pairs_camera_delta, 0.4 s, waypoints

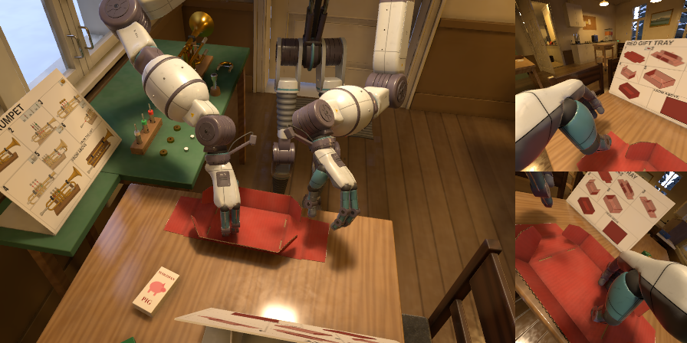R -77 132 1061, -2 73 69, 13 68 -72, 50, tips 21 23 153, 30 93 154, 6 93 154. L 169 113 954, -22 94 26, -76 -33 56, 50, tips 21 -23 153, 30 -93 154, 6 -93 155. Camera 1591, 1 -72 -69

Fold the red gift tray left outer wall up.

R: position x=-2 y=+9 z=+11 rotation rx=-0.3 ry=-0.1 rz=+0.4 grip=+3 thumb thumb_x=+2 thumb_y=-2 thumb_z=+1 index index_x=+0 index_y=+3 index_z=+1 middle middle_x=+0 middle_y=-1 middle_z=+0 | L: position x=-2 y=+24 z=+14 rotation rx=+7.1 ry=-15.7 rz=-4.9 grip=-1 thumb thumb_x=+1 thumb_y=+1 thumb_z=+0
